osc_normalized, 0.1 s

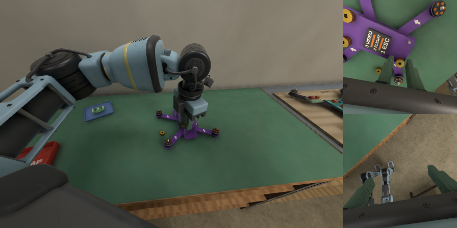R 365 -339 206, 0 0 -100, 0 -100 0, 110. L 491 66 76, -1 -1 -100, -70 -71 1, 25. Base. Head 19 44. Camera 217 27 381, 68 24 -69, 33 -95 0

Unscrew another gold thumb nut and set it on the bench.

[0.000, 0.000, 0.000, 0.000, 0.000, 0.000, -1.00, -0.001, -0.004, 0.001, 0.007, -0.010, -0.023, 0.54, 0.000, 0.000, 0.000, 0.000, 0.000]
